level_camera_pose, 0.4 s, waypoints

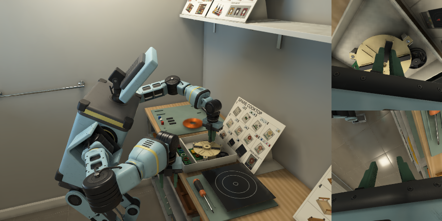R -17 705 806, -1 100 1, 100 1 1, 44. L 241 775 1268, -1 100 1, 72 1 -69, 13. Base. Camera 855, -2 42 91, 100 4 0
R496676452499600501600501501044 L560694567499600501572501431013 B500500500

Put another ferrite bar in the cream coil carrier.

L561697567500600500572500431000
